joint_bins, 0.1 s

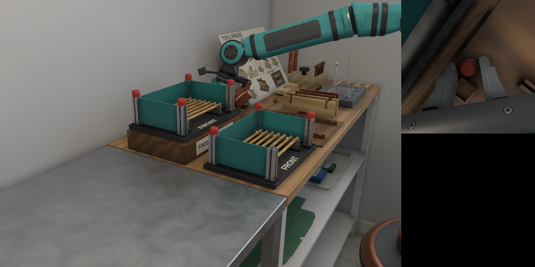R joints -27 14 94 15 55 138, 745 401 27, 17 33 -93, 88 -47 0, 31. Base. Camera -117 1295 439, 67 -65 -36, -70 -71 -1

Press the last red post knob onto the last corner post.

128 128 128 128 128 128 72 128 128 128
